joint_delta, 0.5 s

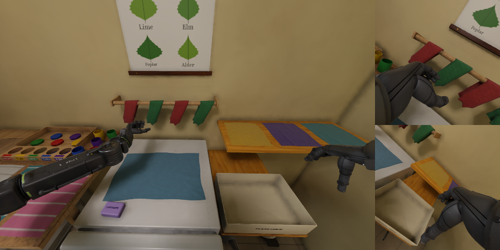R joints 35 126 -29 131 103 -44 26, 375 -386 369, 0 0 -100, 100 0 0, 81, tips 13 -10 103, 18 89 104, 3 90 105, -11 90 102, -24 88 86. L joints 71 59 -80 106 -10 -37 168, 657 206 342, 68 -71 -20, -73 -67 -14, 44, tips 13 -12 105, 17 -68 106, 4 -69 105, -10 -69 102, -23 -70 92. Torso joints 715. Base. Head 0 32. Camera 142 0 668, 85 0 -53, 0 -100 0

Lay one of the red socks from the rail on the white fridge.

R500500501499502499499500 L198415867407432627569496t500500499i500503500m500503500r500504500l500503500 B500500500
